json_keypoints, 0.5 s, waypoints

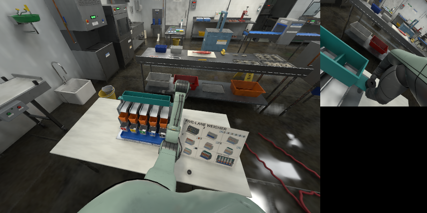R 537 -480 317, 0 0 -100, 71 -70 0, 13, tips 19 33 149, 21 76 150, 9 54 84, -13 51 75. Base. Head -33 45. Camera 98 -46 881, 59 -39 -71, -55 -83 0
{"arm": {"points": [537.0, -479.8, 437.3, 525.6, -468.5, 317.3, 548.9, -491.5, 317.4], "thumb": [19.0, 33.1, 149.0], "index": [21.5, 75.7, 150.2], "middle": [8.6, 54.1, 84.2], "ring": [-13.4, 50.9, 74.9]}, "base": [0.0, 0.0, 0.000], "head": [-0.585, 0.786]}

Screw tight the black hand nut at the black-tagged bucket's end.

{"arm": {"points": [537.8, -478.7, 437.3, 525.9, -466.9, 317.3, 550.1, -490.8, 317.4], "thumb": [5.1, 33.9, 149.0], "index": [35.3, 75.0, 150.3], "middle": [8.6, 54.1, 83.4], "ring": [-13.4, 50.9, 75.0]}, "base": [0.1, 0.0, 0.000], "head": [-0.587, 0.786]}
